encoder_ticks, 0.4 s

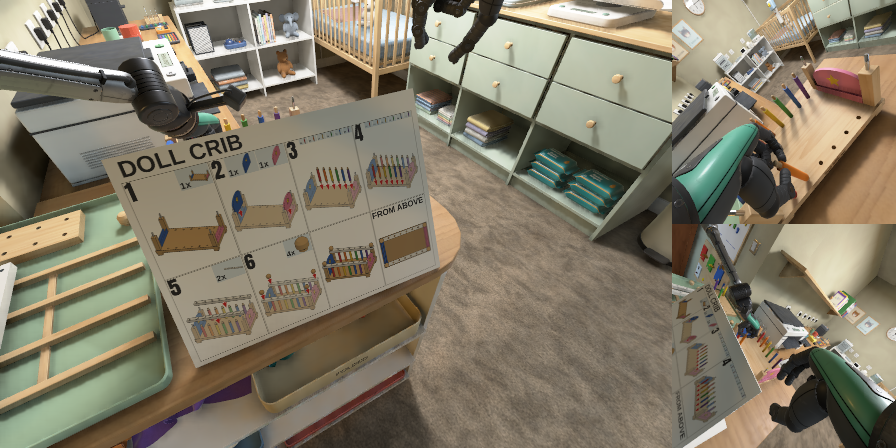R joints 111 22 -78 51 125 -69 -46, 656 -24 324, 8 29 -95, 26 92 30, 34, tips 15 22 124, 24 71 125, 6 71 125, -10 40 66, -21 39 60. L joints -35 133 25 95 77 -37 70, 628 354 111, 5 0 -100, -95 -30 -4, 2, tips 17 -33 106, 19 -57 108, 7 -44 66, -10 -42 58, -22 -41 53. Torso joints 189. Base. Head 11 34. Camera 170 18 456, 68 16 -71, 19 -98 -4
3313,2301,1165,2625,3473,1262,1525,34,15,22,124,24,71,125,6,71,125,-10,40,66,-21,39,60,1649,3557,2330,3124,2923,1629,2845,2,17,-33,106,19,-57,108,7,-44,66,-10,-42,58,-22,-41,53,189,0,0,2048,2178,2439

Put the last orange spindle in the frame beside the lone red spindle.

3313,2301,1165,2624,3473,1262,1525,34,15,22,124,24,71,125,6,71,125,-10,40,66,-21,39,60,1641,3558,2329,3124,2912,1634,2857,0,16,-35,106,19,-53,106,7,-44,66,-10,-42,58,-21,-40,53,189,0,0,2048,2177,2439
